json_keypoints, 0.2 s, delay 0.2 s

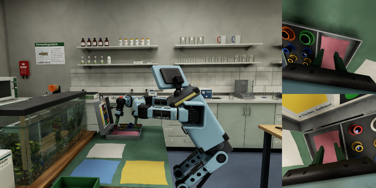R 688 -116 107, 18 14 -97, 0 -99 -14, 33. L 509 -114 108, 14 -5 -99, 0 100 -5, 33. Base. Camera 313 1511 579, 9 -99 -12, -100 -9 -1
{"right": {"points": [665.4, -132.3, 223.5, 687.5, -89.5, 110.4, 687.5, -142.2, 103.0]}, "left": {"points": [491.9, -107.4, 227.0, 508.6, -87.3, 106.9, 508.6, -140.2, 109.7]}, "base": [0.0, 0.0, 0.000]}

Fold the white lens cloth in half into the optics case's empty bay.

{"right": {"points": [659.7, -119.2, 240.6, 684.8, -79.2, 127.1, 684.4, -132.0, 120.8]}, "left": {"points": [487.1, -96.1, 243.2, 505.6, -75.5, 123.4, 505.2, -128.4, 126.0]}, "base": [0.0, -0.1, 0.000]}
